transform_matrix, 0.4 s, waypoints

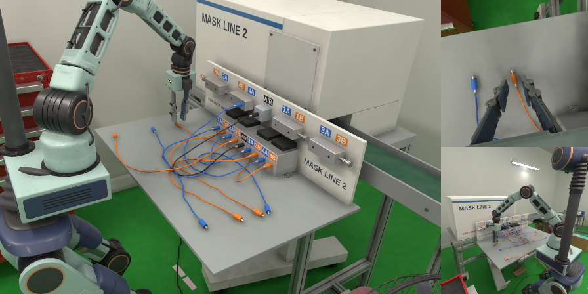R 495 291 48, -1 9 -100, 99 13 0, 30. Base. Camera -151 -991 696, 48 73 -48, 85 -53 5
matrix: -0.127 0.992 -0.009 0.495 0.988 0.128 0.089 0.291 0.090 0.002 -0.996 0.048; gripper: 0.030
base: 0.000 0.000 0.000

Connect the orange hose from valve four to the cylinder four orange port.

matrix: -0.126 0.992 -0.008 0.495 0.988 0.127 0.091 0.291 0.091 0.004 -0.996 0.023
